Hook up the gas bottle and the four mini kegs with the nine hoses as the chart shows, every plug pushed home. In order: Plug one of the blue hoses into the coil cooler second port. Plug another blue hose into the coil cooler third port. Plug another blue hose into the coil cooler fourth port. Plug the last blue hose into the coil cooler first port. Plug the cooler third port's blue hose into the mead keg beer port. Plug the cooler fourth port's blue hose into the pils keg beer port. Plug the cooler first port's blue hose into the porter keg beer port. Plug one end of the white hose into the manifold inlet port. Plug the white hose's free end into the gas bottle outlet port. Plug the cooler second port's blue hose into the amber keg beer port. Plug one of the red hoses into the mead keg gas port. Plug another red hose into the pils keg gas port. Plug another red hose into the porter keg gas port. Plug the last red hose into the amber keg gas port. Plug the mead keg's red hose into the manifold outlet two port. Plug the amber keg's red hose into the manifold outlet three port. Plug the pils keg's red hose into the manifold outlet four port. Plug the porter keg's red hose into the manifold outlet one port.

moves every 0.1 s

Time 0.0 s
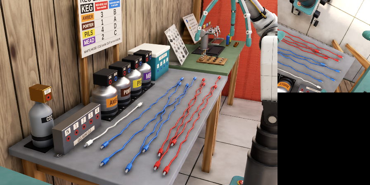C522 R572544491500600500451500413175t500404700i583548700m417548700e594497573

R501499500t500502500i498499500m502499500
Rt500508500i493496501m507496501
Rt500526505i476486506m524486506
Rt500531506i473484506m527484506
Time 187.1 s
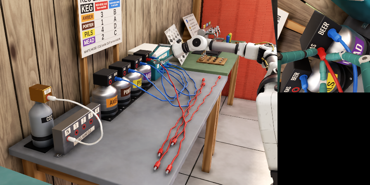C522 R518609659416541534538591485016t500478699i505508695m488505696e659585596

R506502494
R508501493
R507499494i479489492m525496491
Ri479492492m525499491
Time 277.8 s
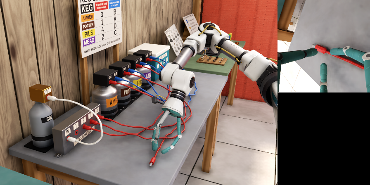C522 R516647478463575445542567562031t500478699i519511699m481511699e581560591

R492520491
R497514495
R500510498
hold
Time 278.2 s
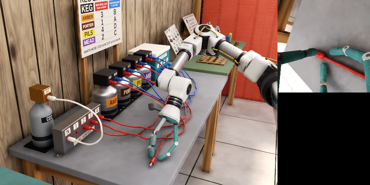C522 R513653476463574445541567562029t500478699i518510699m481509699e577562589

Ri500501501
Rm500503501
Ri501503502
Ri501505502m500505502
hold
Ri475489491m524489492
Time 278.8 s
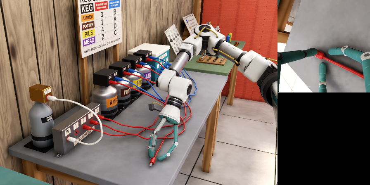C522 R514653476462574445541567562028t500478699i518508699m482508699e577562589

Ri475488490m524489491
Rm518491492
R501498498500500500500
hold
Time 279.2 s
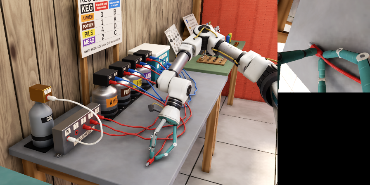C522 R513654476463574445542567562013t500477700i507500695m491500696e576562588

hold
hold
hold
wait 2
R503490500
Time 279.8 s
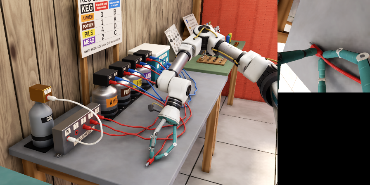C522 R513654476463574445542567562013t500477700i507500695m491500696e576562588

R504480501500502500500
R504470503499508501500
R504465505499515501500e516476501
R500462508499520501500e517473500
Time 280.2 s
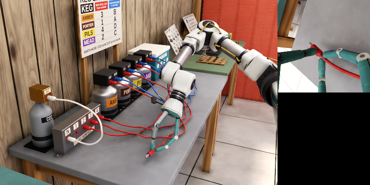C522 R514644478457574448547568556013t500477700i507500695m491500696e580557589

R496462512498523501500e517474498
R490464516498525502500
R485468518499525502500
R479473519499525502500
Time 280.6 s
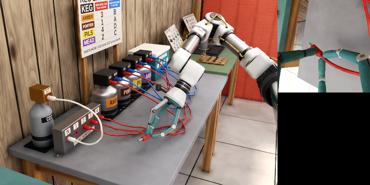C522 R509633484443572460559570541013t500477700i507500695m491500696e585548588

R474478520499526502500
R470483521499526503500e494487486
R468489520500526503500e488488483
R466493518500525503500e482491478
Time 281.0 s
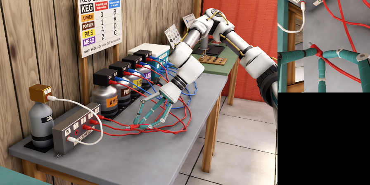C522 R499628493432570478567572521013t500477700i507500695m491500696e584543584

R464497515500525503500e477493475
R462501513500525503500e471497469
R461504510500526503500e467499465
R460508506500526503500e464502462
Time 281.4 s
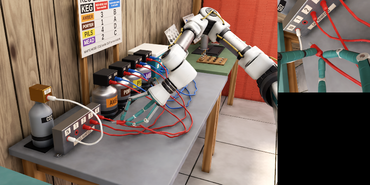C522 R486629498427568498568573501013t500477700i507500695m491500696e575541574

R460510503501525503500e461507457
R460512498501525503500e460510453
R460515494501525502500e459514447
R460517489501525502500e459519443
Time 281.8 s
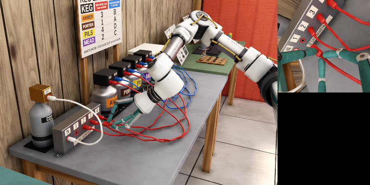C522 R472633500428566519564575483013t500477700i507500695m491500696e562543558

R460518485501522502500e461522442
R462519480501515502500
R465519477
R472517477500503501500
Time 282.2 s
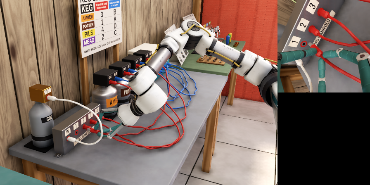C522 R459640494431565532559576473013t500477700i507500695m491500696e551550541

R479513481500501501500
R488507487
R495503493
hold
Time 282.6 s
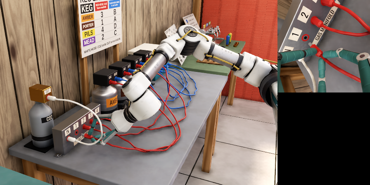C522 R455643491431565532559576473013t500477700i507500695m491500696e547555535

hold
hold
R494497503499501498500
R488494506498502495500
R486494507
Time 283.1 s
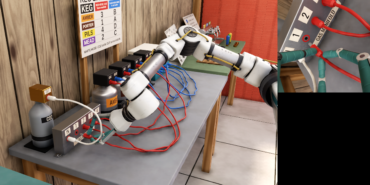C522 R454642491432566532560575472013t500477700i507500695m491500696e547556536

R489496506
R493497503499501499500
R497498501
hold
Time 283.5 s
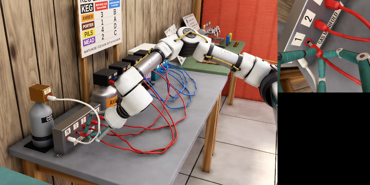C522 R451642493435569532562573470013t500477700i507500695m491500696e547557536

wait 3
R500498499
R499498499
R497498500
R495499501
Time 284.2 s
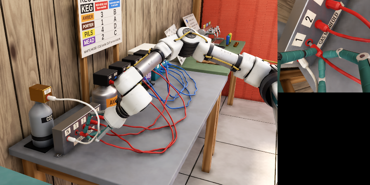C522 R450642493435568532561573470013t500477700i507500695m491500696e547557536

R494499502
R493498503501500501500
R492499503503500506500
R491500504506499512500
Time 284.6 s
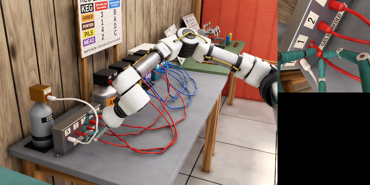C522 R448641494433567533560574470012t500477700i507501695m491500696e547558536

R490501504508499516500
R488501506509499518500i486495494e496502481
R485500507509499519500e495505480
R480499510509499519500i485494494e494509481
